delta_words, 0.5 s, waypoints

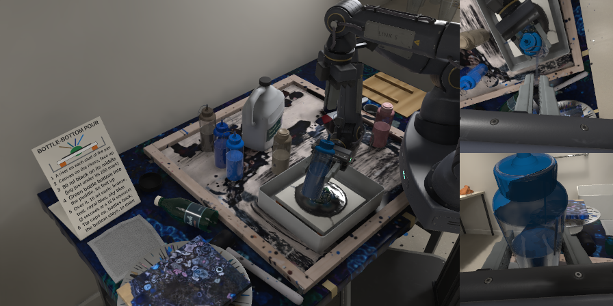R 242 874 950, -56 0 -83, -83 0 56, 58. L 250 644 959, 0 100 0, 29 0 -96, 7. Base. Camera 1854, 0 64 76, 100 0 0

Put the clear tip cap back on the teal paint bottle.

R down 5 tipaway 15 tipright 10 close 6 L down 46 tipaway 0 close 1 B500500500
